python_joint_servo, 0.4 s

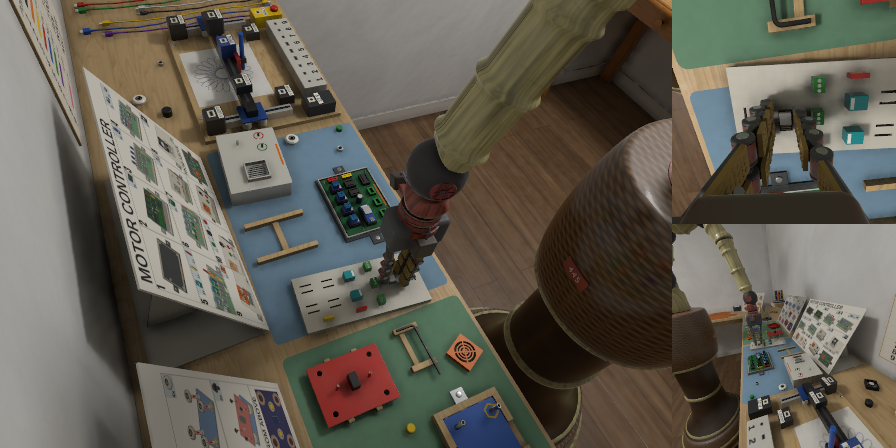R joints 12 26 43 95 1 16 -104, 503 -96 37, 0 0 -100, 100 3 0, 21. Torso joints 378. Base. Camera 788 252 755, -24 -54 -81, -96 28 10
arm.servo_j([0.204, 0.454, 0.743, 1.663, 0.012, 0.274, -1.821])
arm.gripper.move(0.021)
torso.move(0.378)
base.move(0.000, 0.000, 0.000)

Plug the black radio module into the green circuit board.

arm.servo_j([0.204, 0.456, 0.744, 1.661, 0.011, 0.272, -1.820])
arm.gripper.move(0.007)
